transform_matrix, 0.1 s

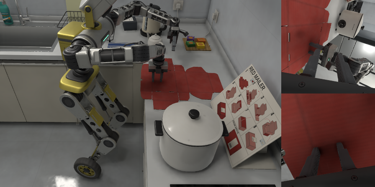R 383 114 15, 1 0 -100, 96 26 1, 37. L 442 301 153, 16 -91 -37, 8 -37 93, 34. Base. Camera 573 -1060 896, -18 74 -64, 97 26 2
right matrix: -0.262 0.965 0.008 0.383 0.965 0.262 0.003 0.114 0.001 0.009 -1.000 0.015; gripper: 0.037
left matrix: 0.984 0.080 0.160 0.442 0.178 -0.365 -0.914 0.301 -0.014 0.927 -0.374 0.153; gripper: 0.034
base: 0.000 0.000 0.000

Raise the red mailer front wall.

right matrix: -0.265 0.964 0.000 0.355 0.964 0.265 -0.002 0.106 -0.002 -0.001 -1.000 0.007; gripper: 0.038
left matrix: 0.984 0.080 0.162 0.442 0.180 -0.365 -0.913 0.301 -0.014 0.927 -0.374 0.153
